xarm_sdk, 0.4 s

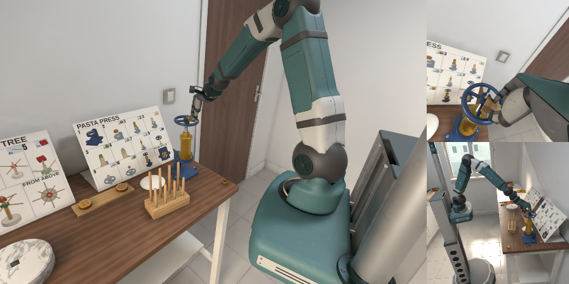R 575 -278 1171, 24 11 -96, 67 -74 8, 13, tips 15 27 124, 16 66 125, 7 44 68. Base. Camera 78 519 1528, 39 -80 -45, -88 -47 8
arm.set_servo_cartesian([574.9, -278.2, 1170.5, 175.4, -14.7, 43.1])
arm.set_gripper_position(111)
arm.move_thumb(15.3, 27.3, 123.9)
arm.move_index(15.7, 65.6, 124.7)
arm.move_middle(6.6, 44.0, 68.2)
base.move(0.0, 0.0, 0.0)

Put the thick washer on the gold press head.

arm.set_servo_cartesian([574.0, -279.1, 1177.6, 175.4, -14.6, 43.0])
arm.set_gripper_position(0)
arm.move_thumb(15.8, 31.5, 122.9)
arm.move_index(16.1, 60.9, 123.6)
arm.move_middle(6.6, 44.1, 63.8)
